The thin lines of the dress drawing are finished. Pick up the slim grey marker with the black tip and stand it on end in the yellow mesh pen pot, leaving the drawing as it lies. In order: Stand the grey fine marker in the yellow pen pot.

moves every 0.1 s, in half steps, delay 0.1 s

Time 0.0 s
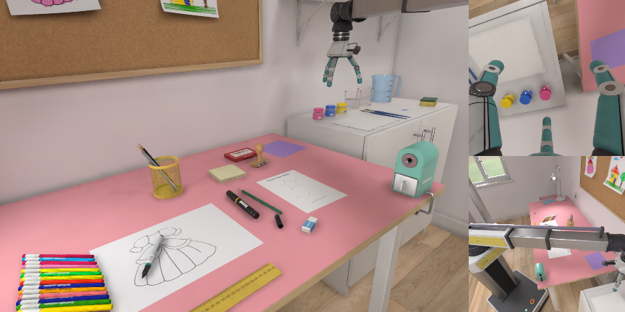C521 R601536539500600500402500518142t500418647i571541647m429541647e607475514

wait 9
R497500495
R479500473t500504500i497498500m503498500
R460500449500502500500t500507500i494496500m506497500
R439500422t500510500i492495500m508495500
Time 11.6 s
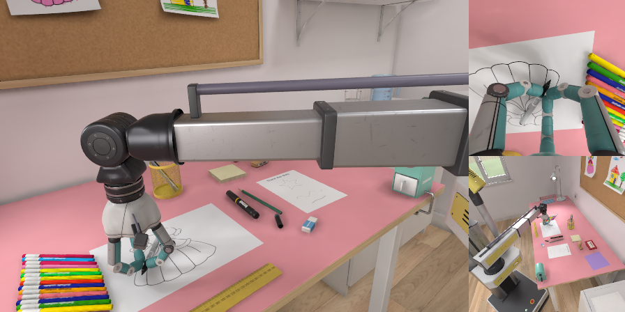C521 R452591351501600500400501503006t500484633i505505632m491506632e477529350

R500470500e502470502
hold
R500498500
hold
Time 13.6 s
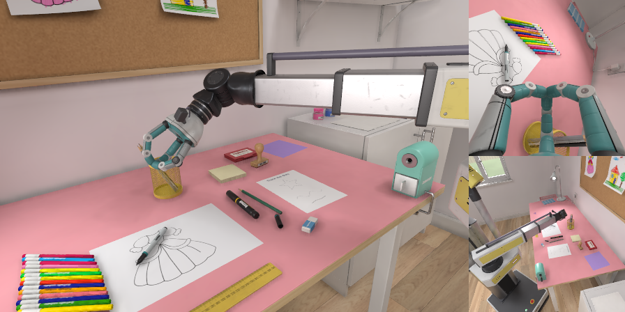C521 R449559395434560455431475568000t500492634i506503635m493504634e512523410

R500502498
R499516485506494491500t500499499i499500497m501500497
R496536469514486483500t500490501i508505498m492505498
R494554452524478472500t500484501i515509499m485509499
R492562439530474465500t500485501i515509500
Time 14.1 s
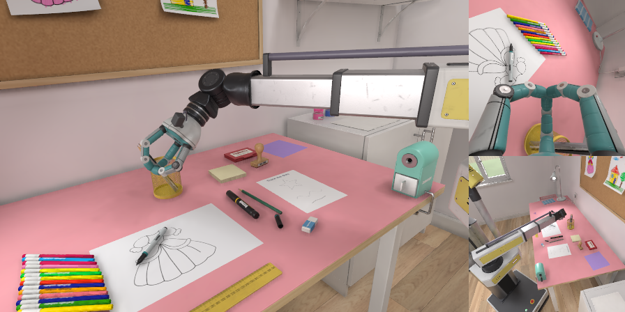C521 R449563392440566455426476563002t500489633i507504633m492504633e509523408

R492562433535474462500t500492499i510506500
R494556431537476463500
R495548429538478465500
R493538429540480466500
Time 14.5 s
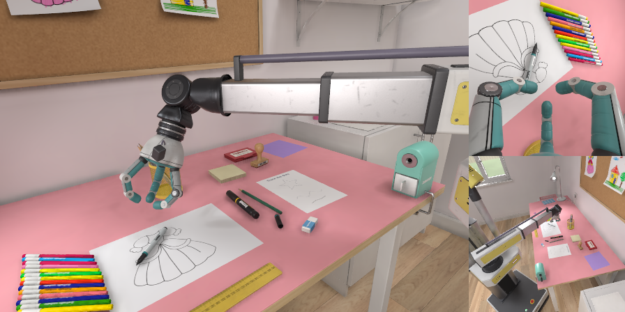C521 R448578376472590468409486540033t500475633i521512633m479512633e488523385

R494528433539482469500
R494518440536486473500
R496508452529490480500
R495504464521492486500
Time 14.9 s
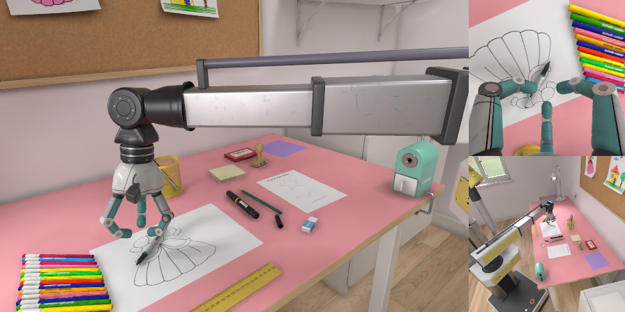C521 R448584364493599490404496527034t500475633i522512633m479512633e477523366

R498500481512496492500
hold
hold
R500500500
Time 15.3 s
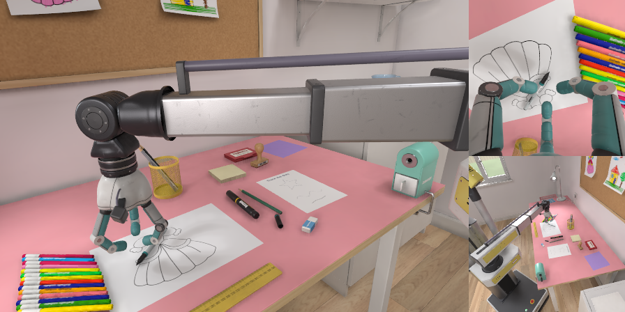C521 R447584360500600500403500524034t500475633i522512633m479512633e473523357

R500508500e502510500
R500524500e502526500
R500540500e500538500
R500544500e500544500
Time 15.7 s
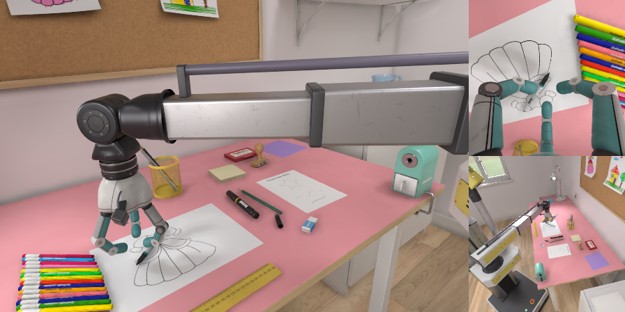C521 R447586359500600500403500524034t500475633i522512633m479512633e473525357

R500538500e500538500
R500524500e500524500
hold
hold
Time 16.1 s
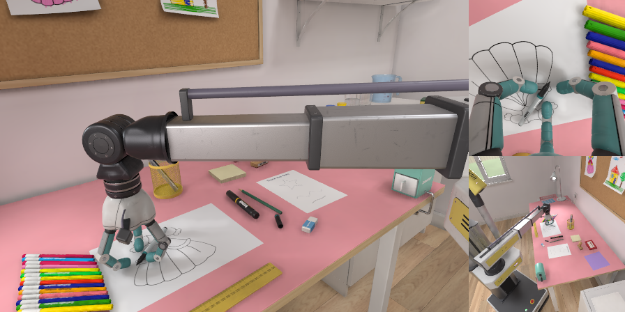C521 R447594359500600500403500524034t500475633i522512633m479512633e473533357

hold
hold
Rt500503500i498499500m502499500
Rt500506500i496498500m505497500
hold
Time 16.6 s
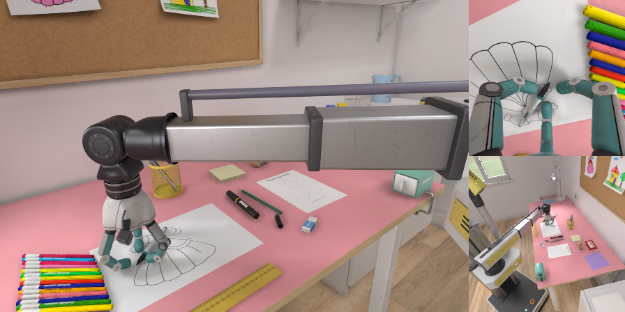C521 R447594359500600500403500524029t500478633i520512633m480511633e473533357

Rt500504500i496497500m505497500
Rt500503500i496497500m505497500
Rt500503500i496497500m505497500
Rt500504500i495498500m505497500
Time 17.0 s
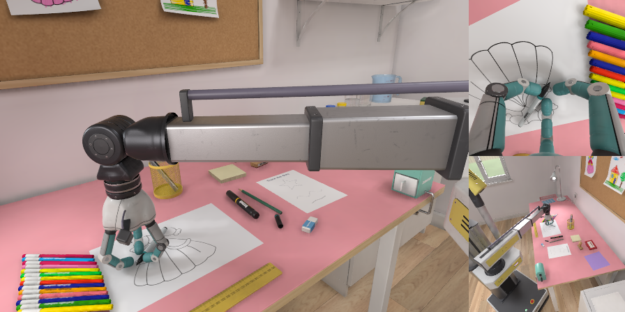C521 R447594359500600500403500524019t500482633i516509633m485508633e473533357

Rt500504500i495498500m505497500
Rt500504500i495498500m505497500
Rt500505500i496497500m501500500
Rt500501499i499499499m502499498
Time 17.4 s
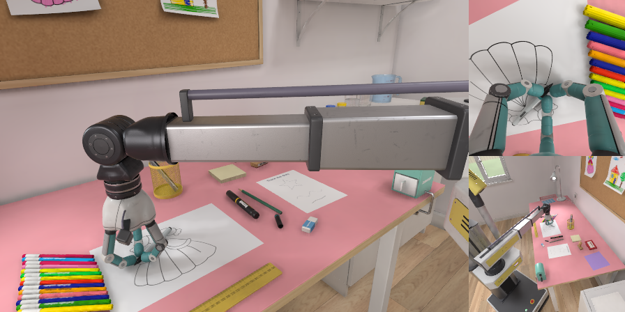C521 R447594359500600500403500524010t500486633i511507633m490506634e473533357

Rt500502497i497497496m504497496
Rt500503497i496496495m506495495
Rm505496497
Rt500503499i498498499m501497500
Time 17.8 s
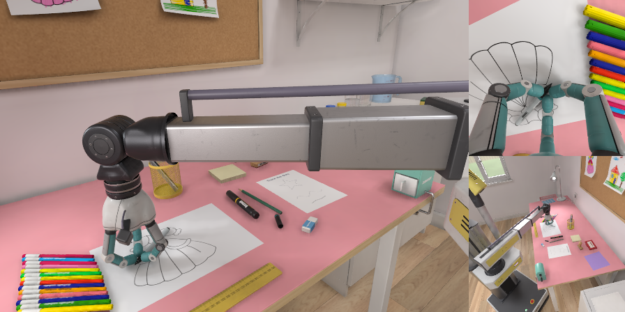C521 R447594359500600500403500524007t500486633i510507632m493506632e473533357

hold
hold
R502494500t500503498i499497498m499497499
R502482500e500482500
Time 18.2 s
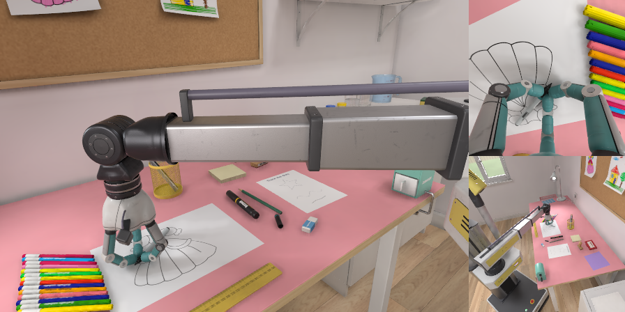C521 R447594359500600500403500524007t500486633i509507632m493506632e473533357

R500464500e500468500
R500452500e500458500
R500450500e500454498
R500458500e500458498
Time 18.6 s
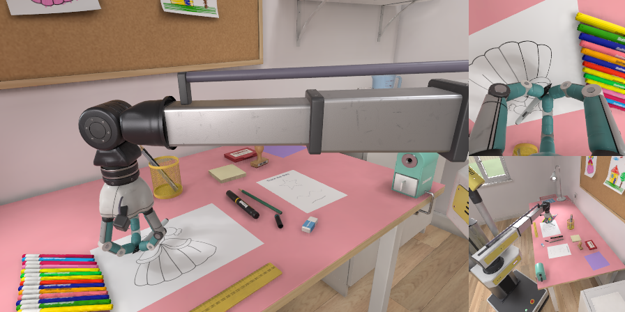C521 R448587360500600500403500524007t500486633i509507632m493506632e473526357

R500472500e500472498
hold
hold
R500500500
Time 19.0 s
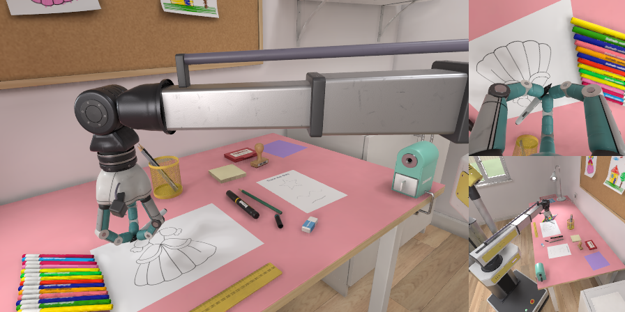C521 R447582360500600500403500524007t500486633i509507632m493506632e473520357

hold
hold
R502500511492502507500i500497499
R501498523481506514500
R504492538473510521500
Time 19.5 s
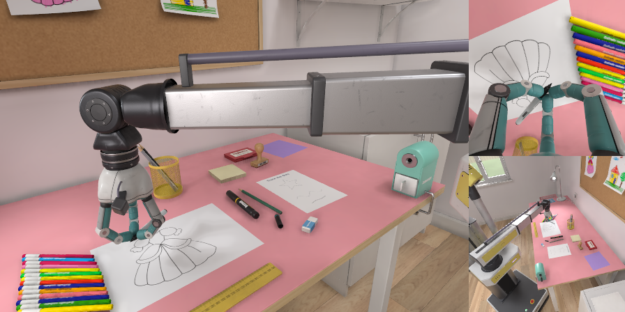C521 R447582361497600496403498525007t500486633i509507632m493506632e474520358

R502486547468514526500
R504478556466516527500
R503470562468518528500
R503464564469518530500
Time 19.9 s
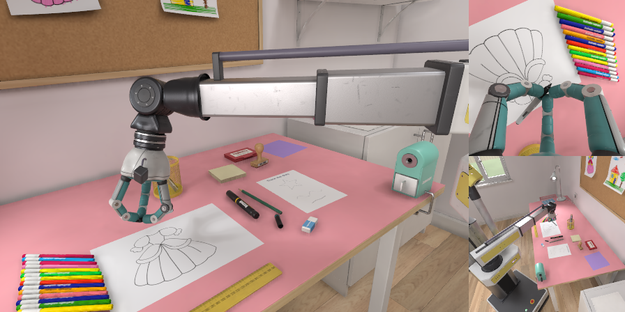C521 R447577373474592472409486539007t500486633i510506632m493506632e488520383

R503458564469520530500
R502454566469520528500t500504498i499497499
R504448568471522529500
R504444570473524529500m500496499
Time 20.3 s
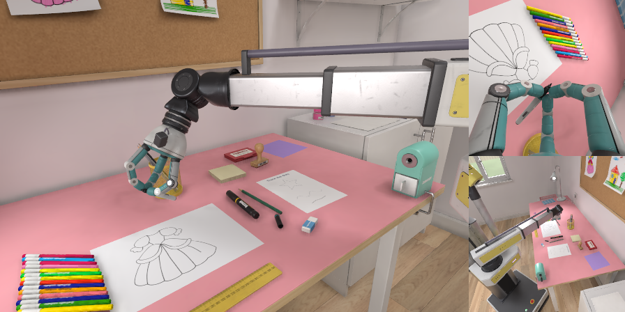C521 R447568385453578459419479554007t500486633i510506632m493506632e498520398

R504442570473524529500t500504497i499496498
R502440570473524529500t500505497i498496498
R502438570475526530500
R504438570475528530500
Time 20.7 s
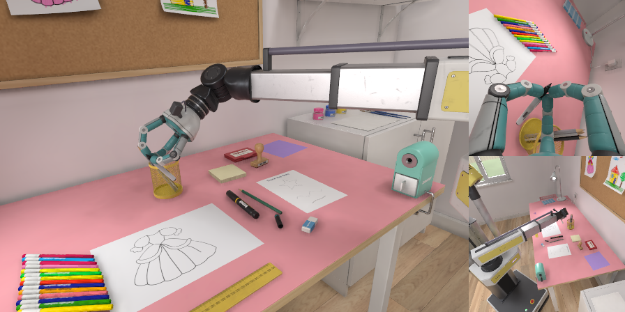C521 R447555400430557457435476572007t500486633i510506632m493506632e511520413

R504436570476528528500
R502436570476526526500
R500436569478526526500
R501438572478528526500
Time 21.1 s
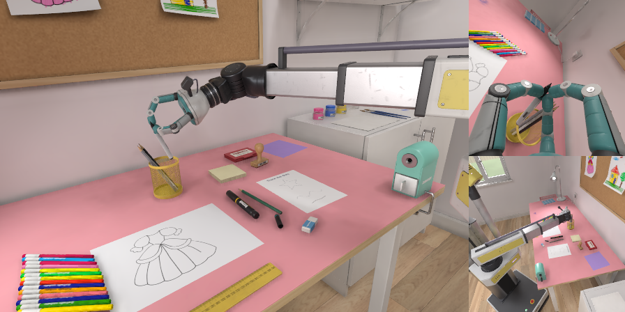C521 R447540418411531466459480589007t500486633i510506632m493506632e522520424

R502440570478530526500
R502444566479528524500
R500452557481524521500
R500462547486520517500
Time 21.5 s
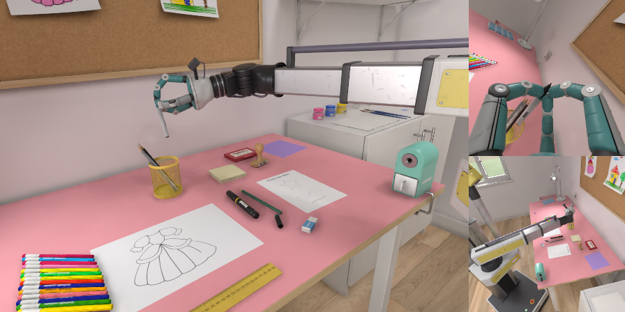C521 R447529431403514480478489597007t500486633i510506632m493506632e526520428

R501474533489514512500
R501486516494508507500t500504497i499497498
Rt500503498m499497500
hold
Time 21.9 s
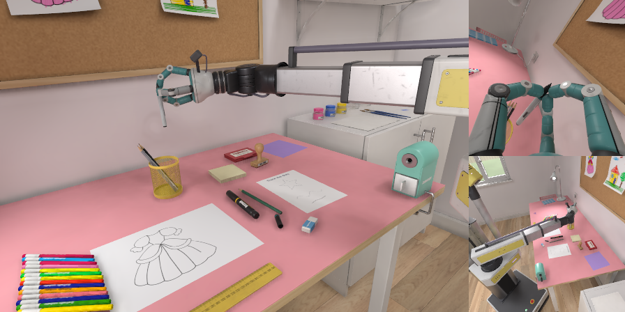C521 R447524438401506488487494599007t500486633i510506632m493506632e528520429

hold
R498500498
hold
hold
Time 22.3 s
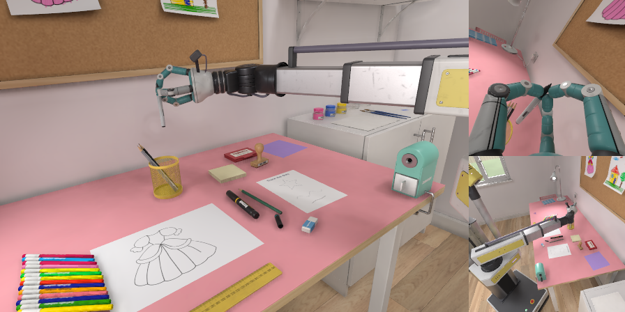C521 R447524437401506488487494599007t500486633i510506632m493505632e528520429

R500500498
hold
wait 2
R500506500e500508502
R500518500e500520502
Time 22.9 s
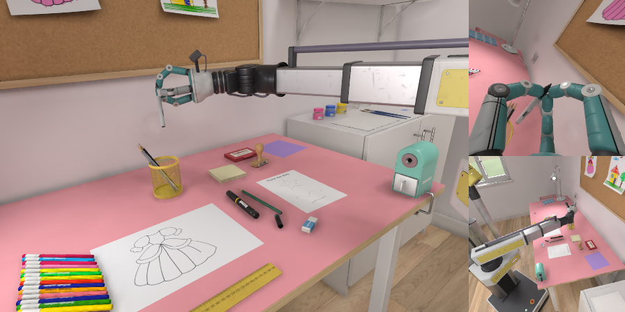C521 R447524437401506488487493599007t500486633i510506632m493505632e528520429

R500532500e500532500
R500542500e500540500
R500552500e500544500
R500558500e500544500
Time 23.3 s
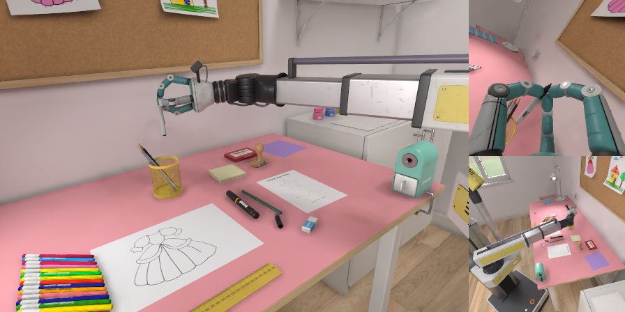C521 R447531437401506488487493599007t500486633i510506632m493505632e528526429

R500554500e500544500
R500548500e500544500
R502550500e500544500
R502548500e500544500
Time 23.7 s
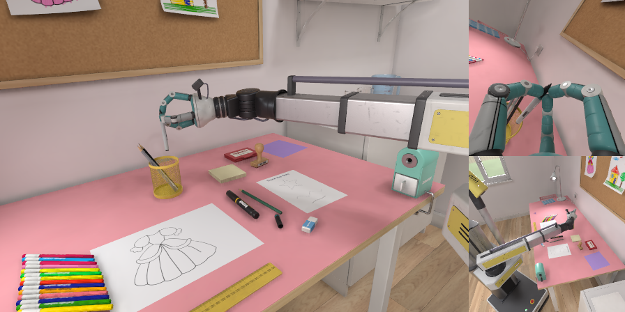C521 R447543437401507488487493599007t500486633i510506632m493505632e528539429

R500548500e500544500
R500548500e500544500
R500550500e500544500
R500548500e500544500
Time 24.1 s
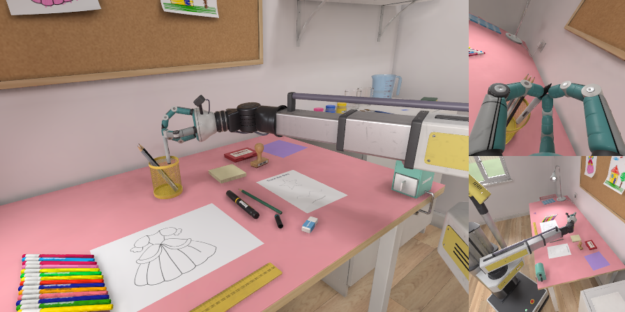C521 R447552437401507488487493599007t500486633i510506632m493505632e528547429

R500548500e500544500
R500544500e500544500
R500532500e500540500
R500518500e500524500
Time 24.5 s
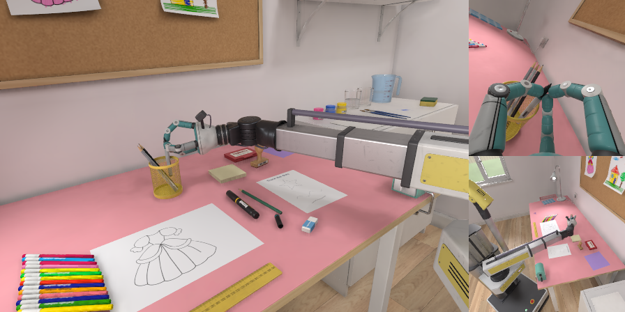C521 R447561437401506488487493599007t500486633i510506632m493505632e528557429

hold
hold
Rt500497500i499497499m500497499
Rt500497501
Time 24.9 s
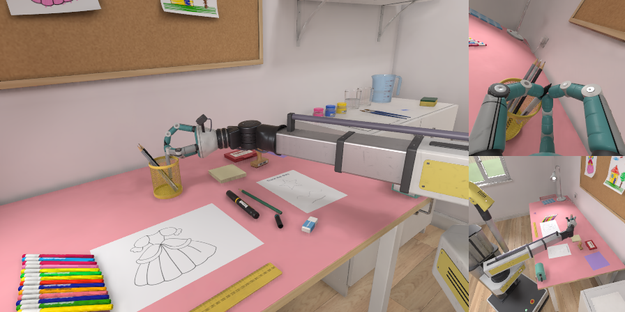C521 R447563437401505488487493599007t500485633i510506632m492505632e528559429

Rt500496502
Rt500496502
Rt500496501
hold
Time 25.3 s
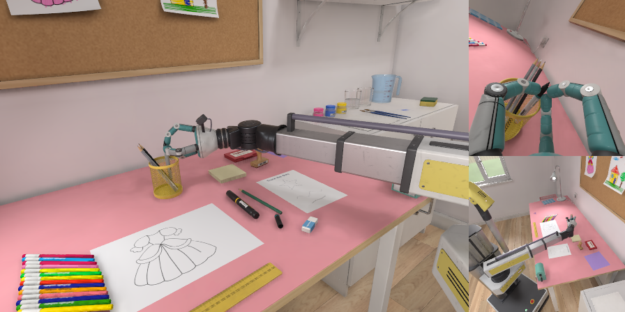C521 R447563437401505488487493599009t500480635i509504632m492503632e528559429

Rt500497501
Rt500496501
hold
Rt500497501
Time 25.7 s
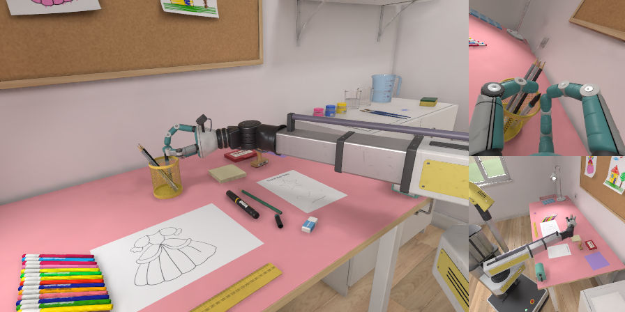C521 R447563437401505488487493599012t500476636i509503631m492503632e528559429

Rt500497501
Rt500497501
Rt500497500
R502498500t500511496i505505501m494506501
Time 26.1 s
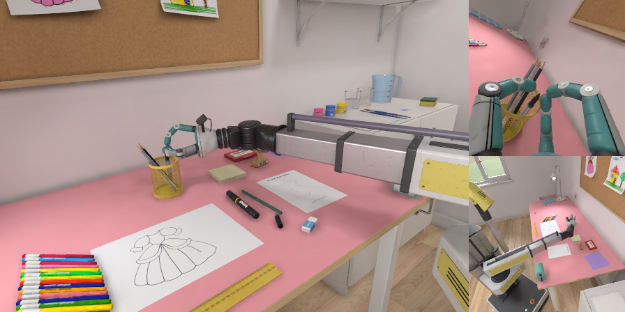C521 R447563437401505488487493599014t500472637i509503631m492503632e528559429

R512492501499500504500t500508496i508507501m490507501
R526484503498500508500t500503497i511508501m488508501
R544478505500500510500t500494499i511507500m489507500
R558474506499500512500t500490501i511506500m489507500
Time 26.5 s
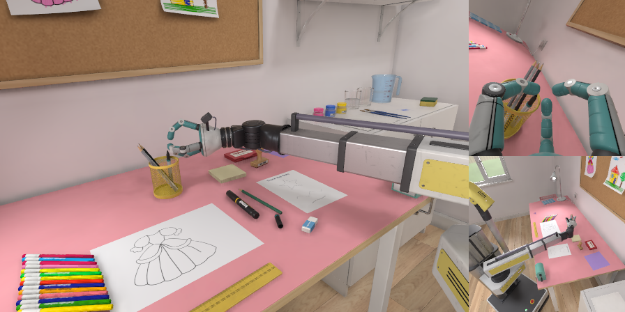C521 R452560438401501488488493599028t500477633i519511632m481511633e533559429

R568474508498500512500t500489502i511506502m489506502
R570476509498500512500t500489506i511506507m489506507
R570478509500500510500t500493505
R564480507500500510500
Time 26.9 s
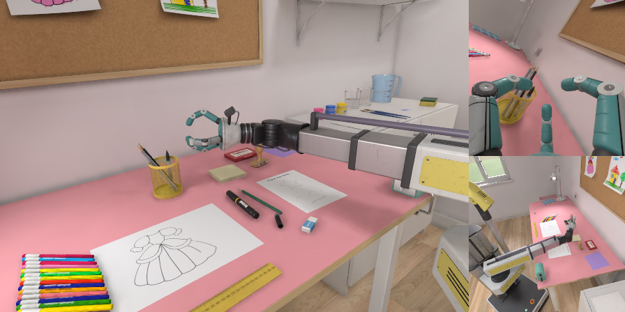C521 R465555439401493488488494599053t500465637i530517636m470517637e543559429

R550484506498500508500t500499501
R536490504
R520494502500500502500
hold
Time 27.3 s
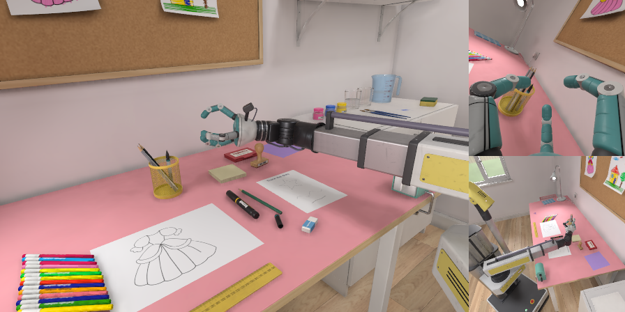C521 R475552441401488488489494599059t500463639i533519639m467519639e553559430

Rt500499500
hold
R500500500
hold
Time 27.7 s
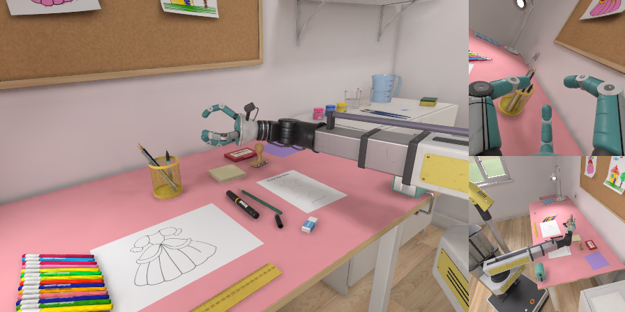C521 R475552441401488488489494599059t500462639i533519639m467519639e554559430

hold
hold
hold
hold
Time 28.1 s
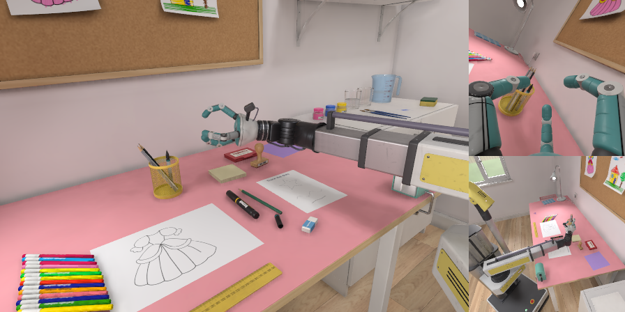C521 R475552441401488488489494599059t500462639i533519639m467519639e554559430

done
